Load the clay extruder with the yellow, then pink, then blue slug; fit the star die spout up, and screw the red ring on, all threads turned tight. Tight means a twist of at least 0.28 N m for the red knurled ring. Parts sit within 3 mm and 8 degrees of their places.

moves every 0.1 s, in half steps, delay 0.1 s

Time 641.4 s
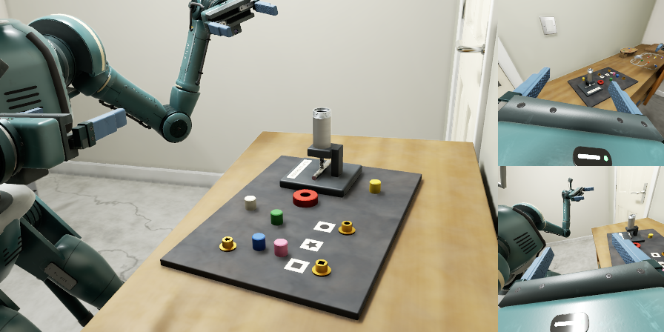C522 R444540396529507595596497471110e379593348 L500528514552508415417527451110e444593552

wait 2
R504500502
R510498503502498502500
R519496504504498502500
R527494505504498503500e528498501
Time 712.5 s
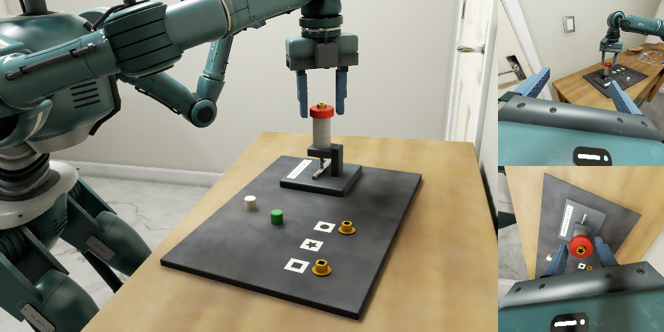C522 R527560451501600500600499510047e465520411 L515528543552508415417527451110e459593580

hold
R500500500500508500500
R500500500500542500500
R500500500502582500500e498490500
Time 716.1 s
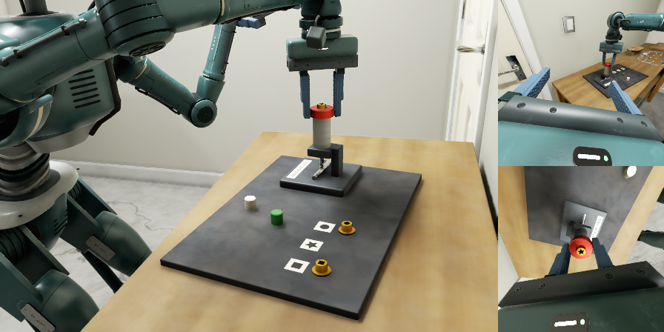C522 R527561451501600499400501505041e463513412 L515528543552508415417527451110e459593580

R500498500502572498490
R500498500500550498500
R500498500500528500500
R500500500500518500500
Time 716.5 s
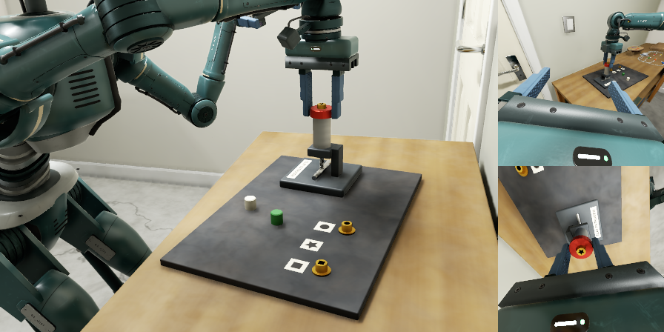C522 R527561451501600500414501551041e463512412 L515528543552508415417527451110e459593581

R500500500500516500500
R500500500500516500500
R500500500500514500500
hold
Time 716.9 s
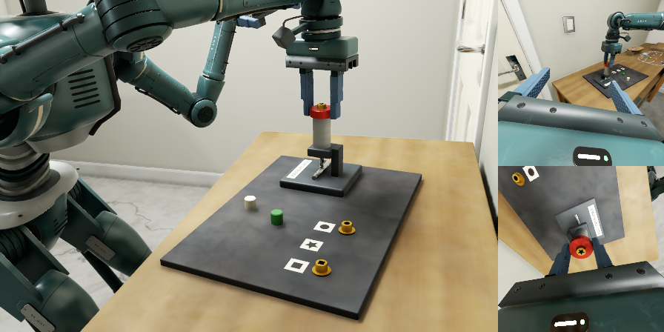C522 R527561451501600500420501560041e463512412 L515528543552508415417527451110e459593581

hold
R500500500500514498500
R500500500500526498500
R500500500500530500500e497488504
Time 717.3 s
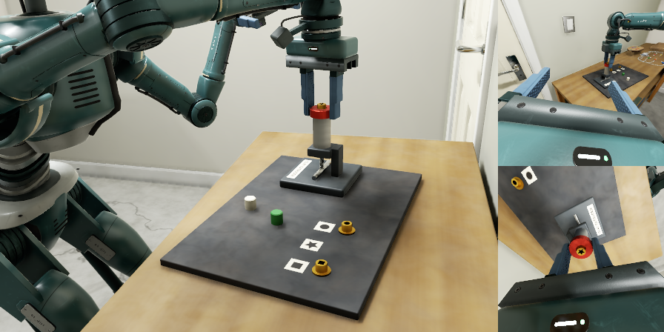C522 R527561451501600499424501565040e462511412 L515528543552508415417527451110e459593581

R500500502502526500500e488462520
R502500502500518500500
Re494482515
R502498500
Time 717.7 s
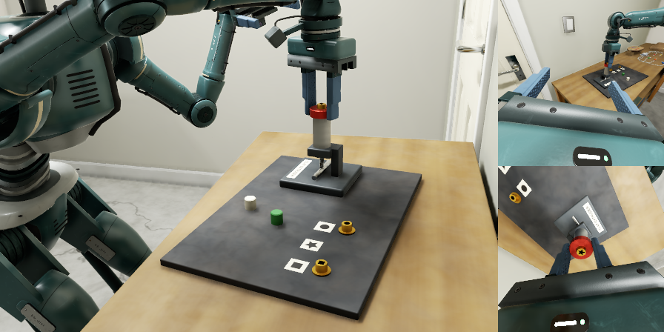C522 R527561451501600500436501577040e461507415 L515528543552508415417527451110e459593580

R502498500500502498500
hold
hold
R502498500500502498510
R502498500500502498509
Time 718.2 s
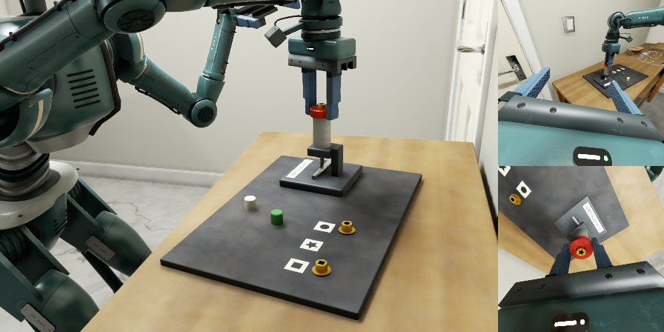C522 R527561451501600500436501577039e461506416 L515528543552508415417527451110e459593581

hold
hold
R500502498500498500500
R500502500500474500500
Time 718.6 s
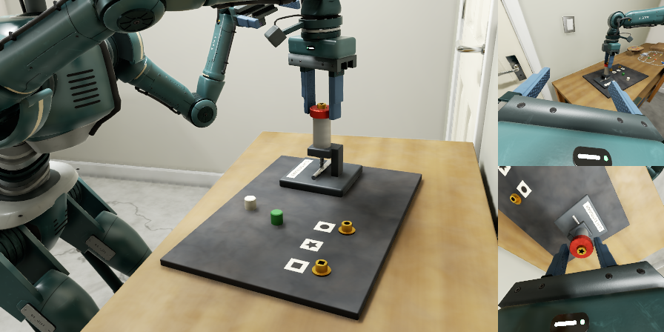C522 R527561451501600500437501578048e461505416 L515528543552508415417527451110e459593581

R500502500500446500500
R500500500498432500500
R500500500498432500500
R500500500500454500500
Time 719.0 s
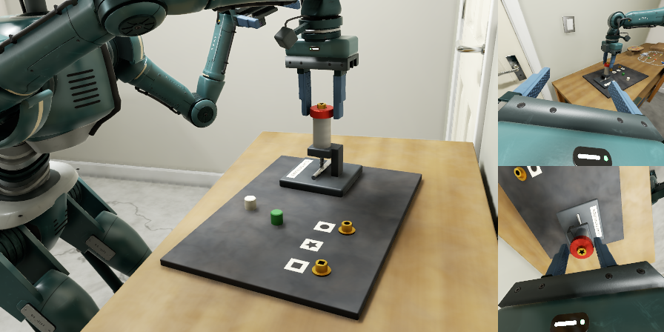C522 R528561451501600500413502549048e461507415 L515528543552508415417527451110e459593581

hold
hold
R500500500500500500480
hold
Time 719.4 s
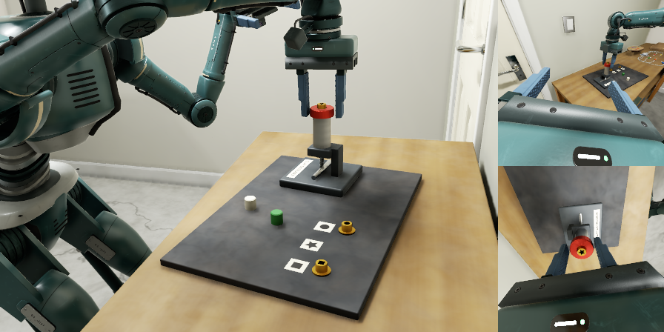C522 R528561451502600500407501536048e461507414 L515528543552508415417527451110e459593581

hold
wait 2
R500504500
R500508500500502500500
R502510500500508500500
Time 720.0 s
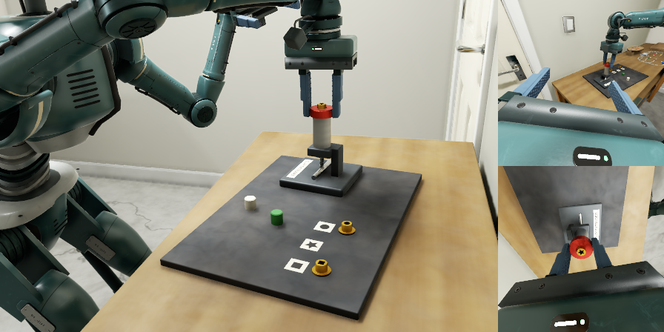C522 R527561451501600500406501535039e461508414 L515528543552508415417527451110e459593581

R502510500500514500500
R502510500500518500500
R502510500500518500500
R502510500500514500500
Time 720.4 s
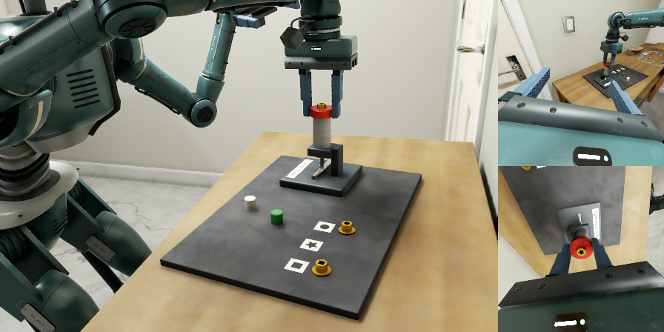C522 R527561451501600500409501542039e461507414 L515528543552508415417527451110e459593580

hold
hold
R502510500500504500515
hold
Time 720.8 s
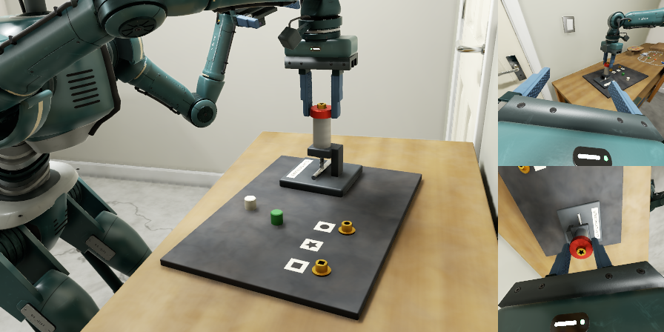C522 R527561451501600500411501545040e461507414 L515528543552508415417527451110e459593580

hold
hold
R500496500500502500526
R500490500
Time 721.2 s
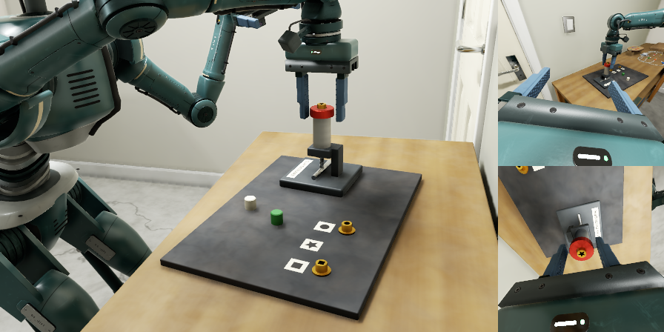C522 R528562451501600500412501547058e461508414 L515528543552508415417527451110e459593581

R498478500
R496460500
R492444499
R469442498
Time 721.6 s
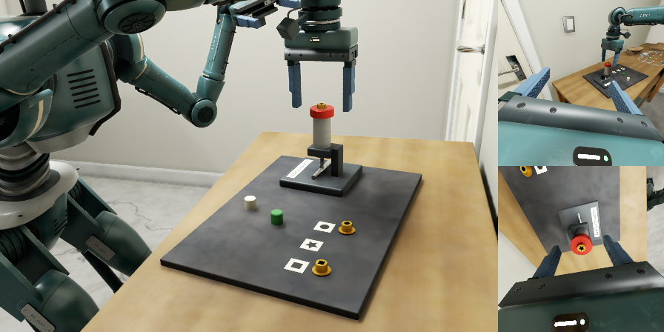C522 R527556451501600500412501547080e461506415 L515528543552508415417527451110e459593581

R443448495
R432460490
R439470491
R453480494
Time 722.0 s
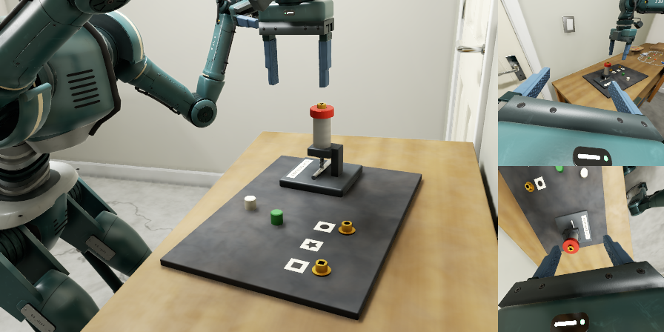C522 R516546450502600500412502547080e454498409 L515528543552508415417527451110e459593580

R467486496
R484494498
hold
hold
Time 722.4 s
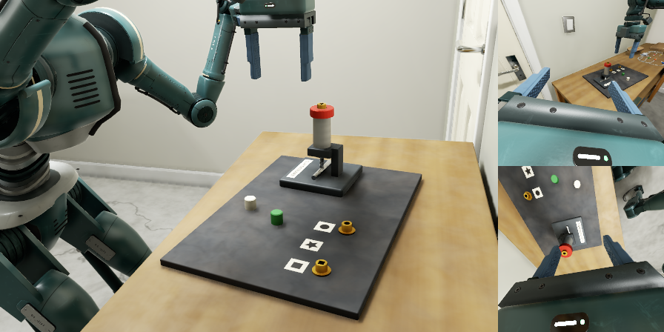C522 R510544449502600499412502547080e449495404 L515528543552508415417527451110e459593580

hold
hold
hold
hold
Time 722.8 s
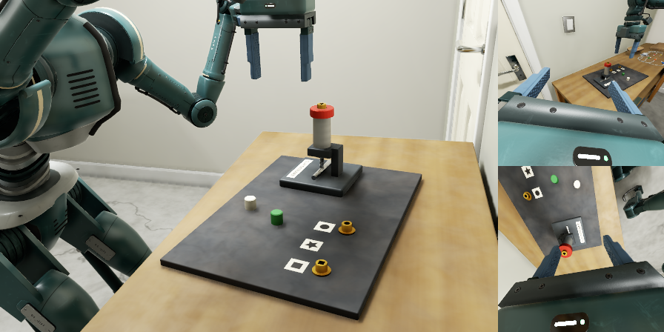C522 R510544449501600499412501547080e449495404 L515528543552508415417527451110e459593580

hold
hold
hold
hold
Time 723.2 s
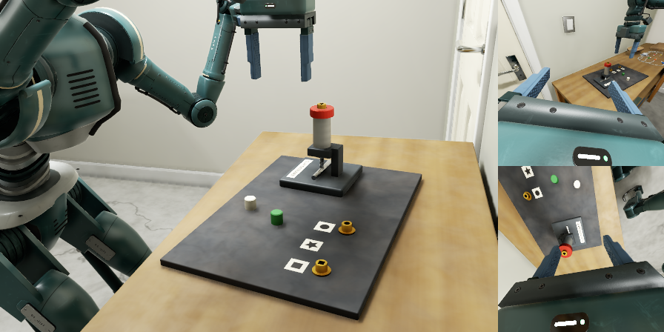C522 R510544449501600499412501547080e449495404 L515528543552508415417527451110e459593580

done
